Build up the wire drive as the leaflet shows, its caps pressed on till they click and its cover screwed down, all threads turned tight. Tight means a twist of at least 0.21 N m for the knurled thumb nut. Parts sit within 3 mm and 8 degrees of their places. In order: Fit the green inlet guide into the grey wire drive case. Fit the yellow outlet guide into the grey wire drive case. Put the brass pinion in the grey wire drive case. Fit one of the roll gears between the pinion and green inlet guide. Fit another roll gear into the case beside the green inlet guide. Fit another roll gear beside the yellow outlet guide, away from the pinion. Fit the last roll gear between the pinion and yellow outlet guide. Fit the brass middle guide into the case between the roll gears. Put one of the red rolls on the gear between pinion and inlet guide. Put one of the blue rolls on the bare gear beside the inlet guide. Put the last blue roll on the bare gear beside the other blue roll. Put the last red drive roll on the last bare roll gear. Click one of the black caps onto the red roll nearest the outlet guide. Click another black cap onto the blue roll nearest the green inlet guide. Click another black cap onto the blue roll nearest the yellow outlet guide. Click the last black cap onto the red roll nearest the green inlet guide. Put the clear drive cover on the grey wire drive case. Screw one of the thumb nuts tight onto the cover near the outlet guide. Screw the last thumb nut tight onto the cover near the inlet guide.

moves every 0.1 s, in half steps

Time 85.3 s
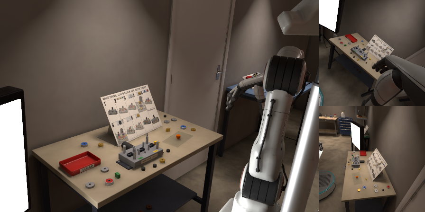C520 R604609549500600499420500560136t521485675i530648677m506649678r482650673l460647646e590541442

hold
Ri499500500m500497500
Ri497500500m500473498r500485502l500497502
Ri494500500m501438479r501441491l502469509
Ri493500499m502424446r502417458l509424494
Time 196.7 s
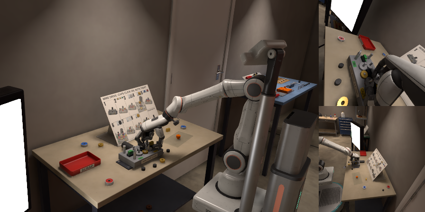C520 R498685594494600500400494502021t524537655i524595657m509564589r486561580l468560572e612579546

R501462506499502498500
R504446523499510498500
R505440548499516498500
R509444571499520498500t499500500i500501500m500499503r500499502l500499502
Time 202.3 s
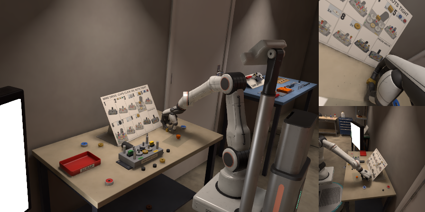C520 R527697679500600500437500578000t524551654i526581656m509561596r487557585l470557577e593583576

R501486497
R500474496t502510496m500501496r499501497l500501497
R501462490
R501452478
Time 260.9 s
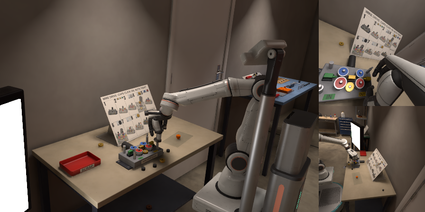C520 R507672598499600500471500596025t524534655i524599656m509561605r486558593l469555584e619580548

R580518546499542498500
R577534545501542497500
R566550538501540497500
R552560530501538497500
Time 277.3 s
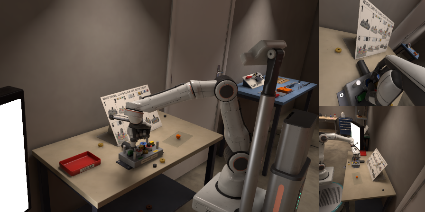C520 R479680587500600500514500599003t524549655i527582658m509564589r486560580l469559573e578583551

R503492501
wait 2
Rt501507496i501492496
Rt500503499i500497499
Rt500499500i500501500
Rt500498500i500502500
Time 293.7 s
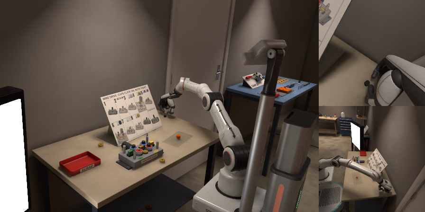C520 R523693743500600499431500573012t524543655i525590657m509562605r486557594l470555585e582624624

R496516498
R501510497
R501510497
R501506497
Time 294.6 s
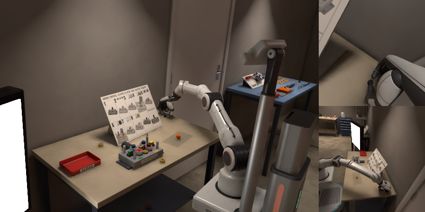C520 R523697742500600499431500573012t524543655i525590657m509562605r486557594l470555585e582624624

Ri500495500
Rt501503500i501495500
Ri501495500
Rt500502500i500495500
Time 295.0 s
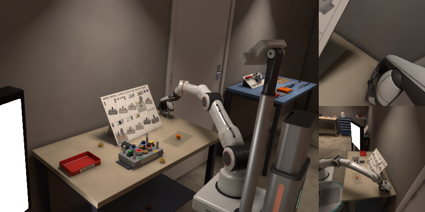C520 R523697742500600499431500573003t524549655i526583657m509562605r486557594l470555585e582624624

Rt500499499i500499499
Rt500502499i500497498m500500498r500500498l500501498
Rt501503498m500500496r500500496l500500497
Rt501504499i501496499m500500495r500500496l501500496
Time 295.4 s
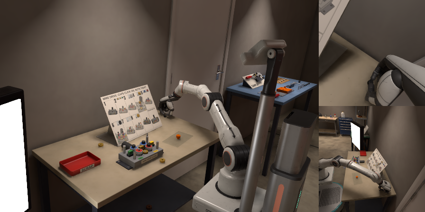C520 R523697742500600499431500573002t524548654i526582656m509562603r486557592l470556583e582624624

Ri501496499m500500495r500500496l501501496
Rt501505498i501495498m500500495r500500496l501501496
Rt500506498i500494498m500500496r500500496l501501497
Rt501507497i501494497m500500496r500501496l500501497
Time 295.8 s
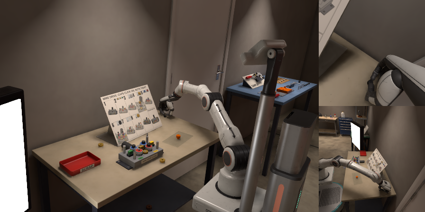C520 R523697742500600499431500573002t524548655i526581657m509562597r486557587l470557578e582624624

Rt501508497m500500496r500501496l500501497
R501492497m500500496r500501496l500501497
R501482497m500501496l500501497
R500466493502498499500m500501497r499501497
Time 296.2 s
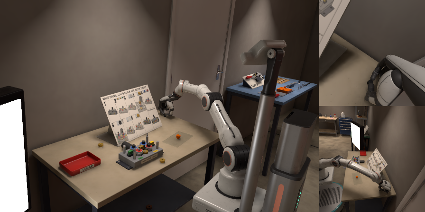C520 R523695742500600499431500573002t524548655i526581657m509562592r486558582l470558574e582623624

R503454485502496499500
R502444468500492500500m500501498r499502498l500501499
R504438447500490500500
R503438426500488500500
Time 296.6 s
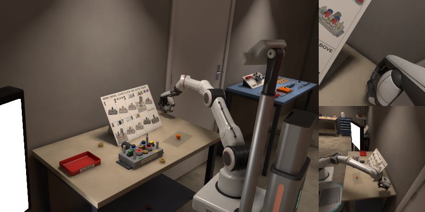C520 R523686738500600500428500570003t524549655i526582657m509563589r486559580l469559573e583615618

R502442411499488498500r500502499
R501454402497488499500
R500462396497486499500
R498468393497486499500
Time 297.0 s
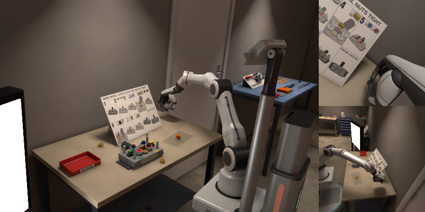C520 R524674716500600501422499562003t524549655i526582657m509564589r486561579l469559573e587598602

R495474392497486499500
R493482393495486499500
R491486392495486499500
R488488391497486499500
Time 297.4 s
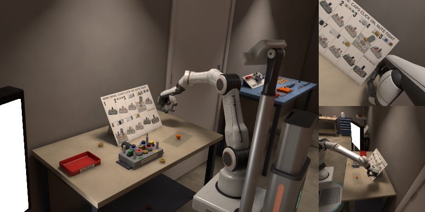C520 R522670693500600501416499554003t524549655i526582657m509564589r486561579l469559573e591587585

R489492393497486499500
R485496391496486500500
R484498393496486498500
R482498393496486498500
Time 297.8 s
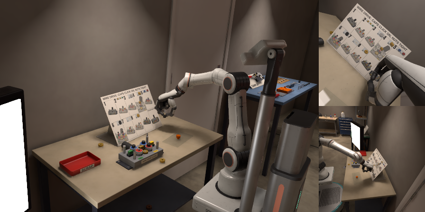C520 R519669671500600501411500545003t524549655i526582657m509564589r486561579l469559573e596581570

R478498395497486499500
R476498396496486500500
R474498395496486500500
R472500396497488499500
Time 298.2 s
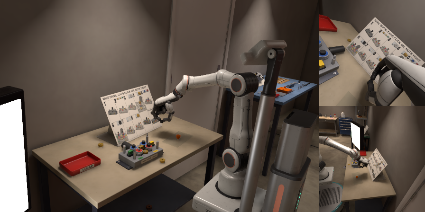C520 R514669648500600501407500536003t524549655i526582657m509564589r486561579l469559573e601579557

R470500397497488499500
R468498398497486499500
R466498397496486500500
R465498400497486502500
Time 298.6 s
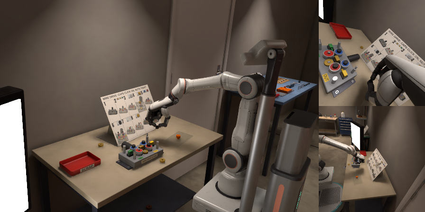C520 R507669626501600500404501527003t525549655i526582657m509564589r486561579l469559573e607579549

R462500399498486501500
R461498400498486501500
R457498402497486502500
R455500403497486502500
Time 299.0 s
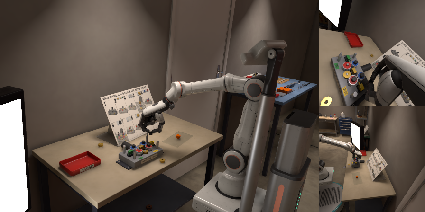C520 R498669605501600501402501517003t525549655i526582657m509564589r486561579l469559573e612579546

R453502403496488500500
R457506410498488501500
R459514422498488501500
R468522440497490502500
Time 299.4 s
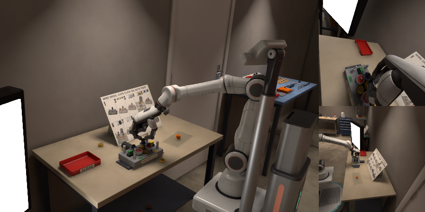C520 R489671585501600501400501508003t525549655i526582657m509564589r486561579l469559573e612579548

R478528462497492502500
R490522478
hold
R500500500t501506497i501495498
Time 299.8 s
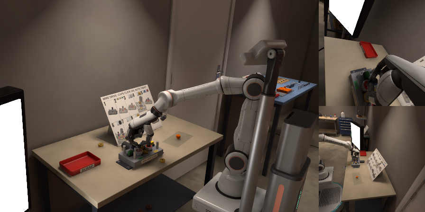C520 R485675580501600500400501505003t525549655i526582657m509564589r486561579l469559573e610579549

Rt501504498i500497499
Rm500500502r500500502l501499501
Rm500499504r500499503l501499502
R503500501m500499504r500499503l501499503
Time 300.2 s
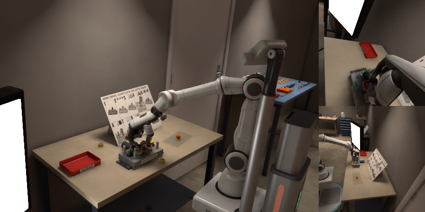C520 R485675580501600499400501505003t525549655i526582657m509563591r486560581l469559574e610579549

R504502502r500499502
R502500503
hold
hold
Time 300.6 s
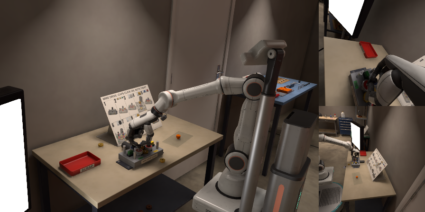C520 R485676580501600499400501505002t525549655i526582657m509563593r486559583l469558576e610579549

hold
R502504503498500501500t500504498i501496498
R503510505496500505500m500500499r500501499l500500499
R502512503m500501499r500501498
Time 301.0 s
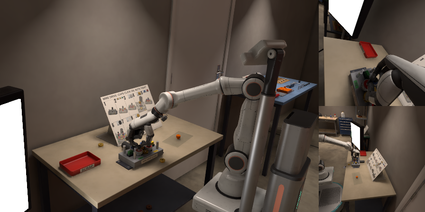C520 R485677580499600498400500505002t525549654i526582657m509563593r486560583l469558575e609579549

R501508502t500505498i500495497m500501498l500501498
R500508500m500501498r499501498
R503508501i501495498l501501498
R503510501l501500499
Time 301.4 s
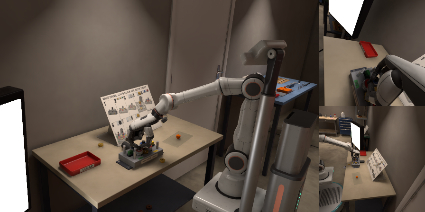C520 R485679581499600497400499505003t524549654i526582657m509564590r485561580l469559573e609579549

R503510501
R502512499
R503516501
R503518501t501506498i501494497m500500499r500500499
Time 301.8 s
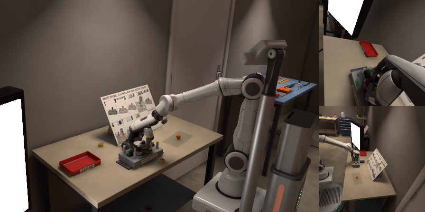C520 R485680581498600497400498505003t524549654i526582657m509564590r485561580l469559573e608579549

R503520501t501507498i501493497
hold
Rt501509498i501491497
R503510501t501510497i501490496
R503502501
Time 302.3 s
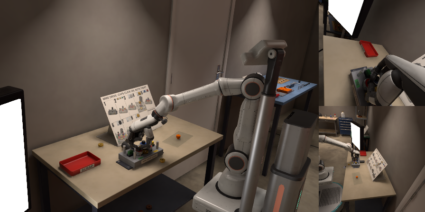C520 R485681581498600497400498505003t524548654i526582656m509564589r486561580l469559573e608579549

R503498501r500501499
R503494501
R503494501
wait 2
Rt501505498i501495498
Rt500499500i500499500
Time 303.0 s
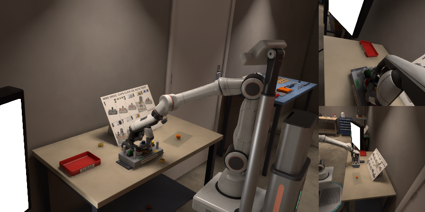C520 R485680580499600497400499505003t524549655i525582657m509564589r486561580l469559573e608579549

Ri500501500
Rt500498500i500502500
Rt500497500i500503500
Rt500494500i499507500m500499505r500498503l500499502
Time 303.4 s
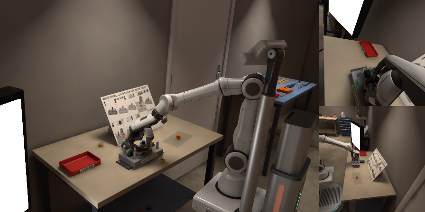C520 R485680581499600497400499505005t524547655i525584657m509564589r486561580l469559573e609579549

Rt500490500i499511499m500499508r500496505l501496504
Ri499510499m500500508r500497509l501497507
Rm500500508r500499508l501499504
Rt500499500m500499507r500500506l501500503
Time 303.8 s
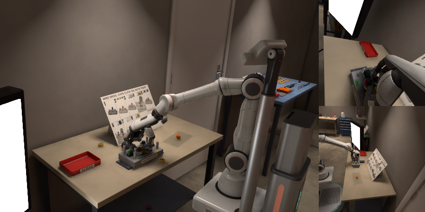C520 R485680581499600497400499505020t524538655i524595656m509563599r486558588l469556579e609579549

Rm500499506l500500502
Rr500500503l500500502
R504488502r500500503l500500502
R505470504m500500501l501500502
